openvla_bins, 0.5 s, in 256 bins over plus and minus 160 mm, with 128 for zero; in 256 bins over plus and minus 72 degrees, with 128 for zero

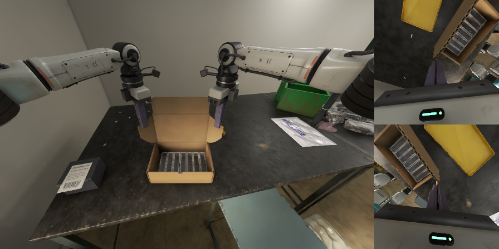R 131 -2 525, 0 81 59, 68 -43 60, 2. L -182 -1 526, -1 81 59, 67 44 -59, 2. Base. Head 0 37. Camera 530, 0 -80 -60

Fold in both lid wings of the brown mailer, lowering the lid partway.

118 132 122 128 157 149 8 138 132 122 128 99 107 8 128 128 128 128 128
